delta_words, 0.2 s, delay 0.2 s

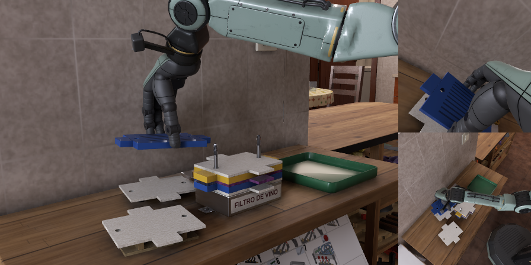R -74 152 777, 1 100 -1, -44 1 90, 94, tips 20 1 151, 27 113 150, 5 114 150, -16 109 146. Camera 286, -1 19 98, 100 3 0

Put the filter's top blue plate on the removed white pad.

R left 16 down 58 away 3 tipaway 1 cw 1 close 15t501536499i500478501m500488499r500501500
